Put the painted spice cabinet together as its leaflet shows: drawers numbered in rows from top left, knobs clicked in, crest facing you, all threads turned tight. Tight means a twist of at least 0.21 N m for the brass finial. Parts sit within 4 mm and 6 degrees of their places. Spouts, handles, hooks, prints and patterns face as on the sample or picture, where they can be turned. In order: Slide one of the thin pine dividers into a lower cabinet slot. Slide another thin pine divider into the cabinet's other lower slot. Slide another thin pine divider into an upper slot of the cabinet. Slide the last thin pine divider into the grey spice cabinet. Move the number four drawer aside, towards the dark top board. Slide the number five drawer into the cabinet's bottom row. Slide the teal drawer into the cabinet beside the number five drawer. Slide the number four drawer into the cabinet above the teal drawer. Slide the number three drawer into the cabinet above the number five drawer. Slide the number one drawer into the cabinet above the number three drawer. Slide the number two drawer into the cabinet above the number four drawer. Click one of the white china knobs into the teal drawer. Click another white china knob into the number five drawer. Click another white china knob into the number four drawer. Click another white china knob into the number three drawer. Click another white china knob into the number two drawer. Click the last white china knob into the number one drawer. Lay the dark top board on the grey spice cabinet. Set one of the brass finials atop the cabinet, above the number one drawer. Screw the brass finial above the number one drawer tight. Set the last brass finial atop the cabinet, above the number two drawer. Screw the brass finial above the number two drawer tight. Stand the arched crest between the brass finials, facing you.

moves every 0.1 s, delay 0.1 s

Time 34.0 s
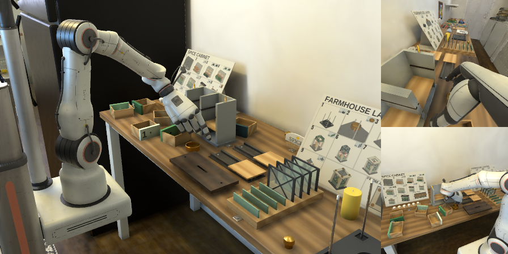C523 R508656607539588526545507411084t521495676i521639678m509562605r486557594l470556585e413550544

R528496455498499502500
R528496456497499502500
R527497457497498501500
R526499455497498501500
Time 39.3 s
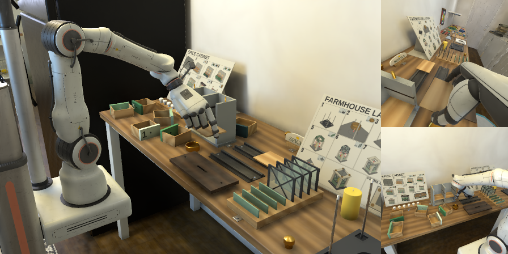C523 R511645587531594516549499413071t521504677i522629678m509564589r486561579l469559572e405549533

R472489541500501501500
R478490537
R487493530501500501500
R496496519
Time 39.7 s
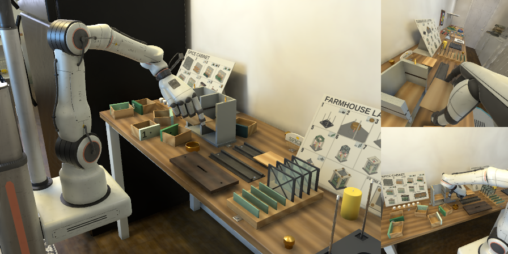C523 R501641602531594515547499412071t521504677i522629678m509564589r486561579l469559572e408549537

R504498511
R506500504
hold
R501499499
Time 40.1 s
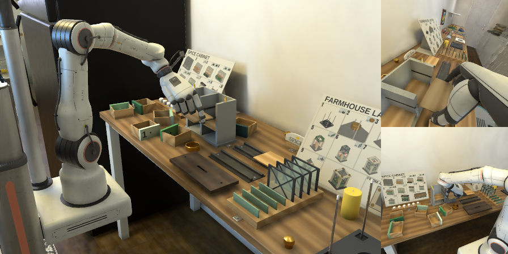C523 R502640608530594516547500412071t521504677i522629678m509564589r486561579l469559572e410549541

hold
hold
R500500500501501499500
R501501500501501498500
R502501500
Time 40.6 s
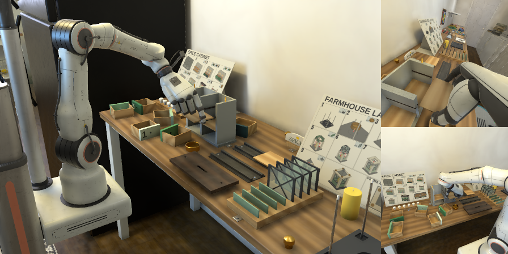C523 R502640608531594517547500412071t521504677i522629678m509564589r486561579l469559572e410549541

R503500500
R503499501t502519500i500482501
R503499502
R502499502
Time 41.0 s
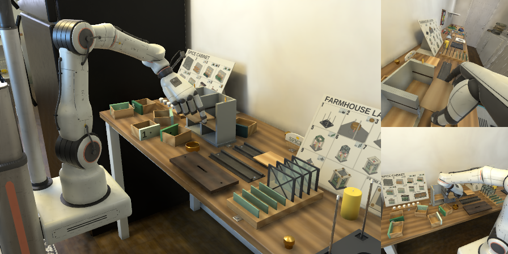C523 R503640609532593517547500412071t521504677i521629678m509564589r486561579l469559572e411549542

R501499501
R500499501
R501500501
R502500500500498500500
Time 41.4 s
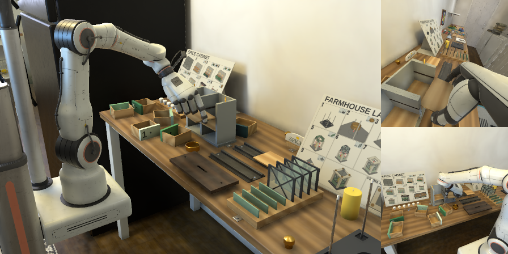C523 R504640610532593517547500412071t522505677i521630678m509564589r486561579l469559572e411550543

R502499498500496500500
R503499497500496500500
R503499498501496500500
R502499499
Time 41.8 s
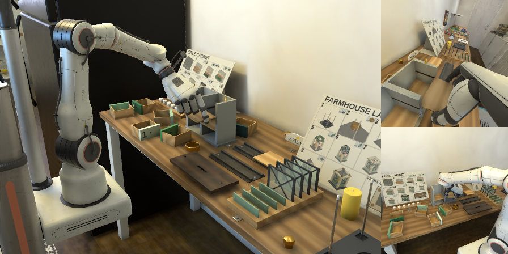C523 R505641610531593518551500414071t522505677i521630678m509564589r486561579l469559572e411549542

R501499498500499500500t500518500i502480501
hold
hold
R502499501500499500500
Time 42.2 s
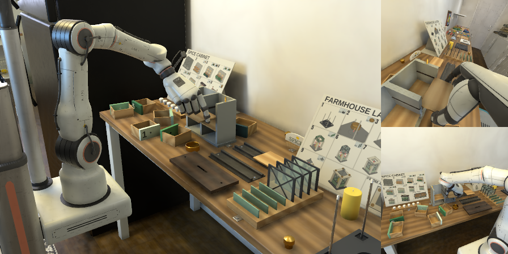C523 R505640610530593519553500415071t522505677i521629678m509564589r486561579l469559572e410549541

R505499503
R508499504500499500500
R509499505
R510499506
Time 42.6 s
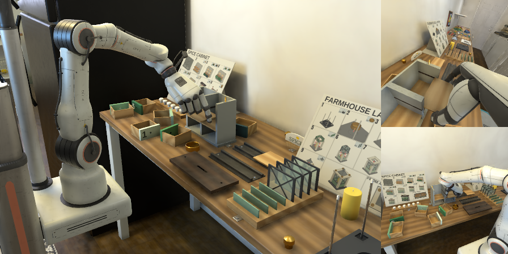C523 R507640611530593519554500416071t522505677i522629678m509564589r486561579l469559572e411549542

R510500506
R507499503
hold
hold
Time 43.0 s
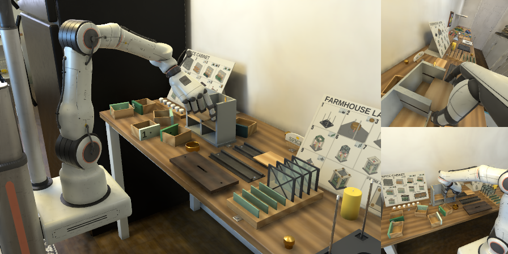C523 R511640613530594519554500416071t522505677i521629678m509564589r486561579l469559572e414550545

hold
Rt500509501i501490501
Rt500499500i500499500
Ri500501500
Rt500499500i500502500
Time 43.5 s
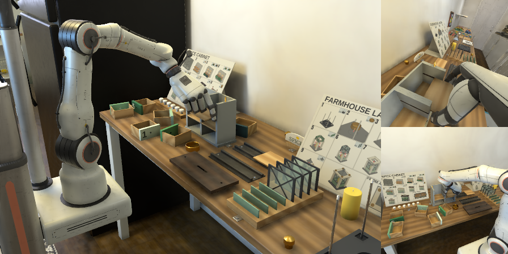C523 R511640613530593520554500416073t522503677i522630678m509564589r486561579l469559572e414550545

Rt500499500i500502500
Rt500498500i500502500
Rt500492500i500506500m500498506r500500504l501497503
Rm500497510r500498505l501496505
Rm500497511r500497510l501498507
